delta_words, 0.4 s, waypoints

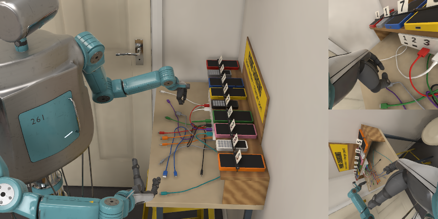R -53 871 932, 8 -21 98, 58 80 12, 96, tips 15 -12 123, 21 106 124, 4 106 125. L 95 1002 1542, 19 98 -4, -27 1 -96, 4, tips 17 -33 107, 18 -60 108, 6 -44 69. Base. Camera 1072, 0 56 83, 100 0 0

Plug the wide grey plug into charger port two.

R away 1t500500500 L left 48 down 18 away 18 tipaway 2 cw 15 tipleft 7 open 4t500503500i499497499m500500505 B500500500
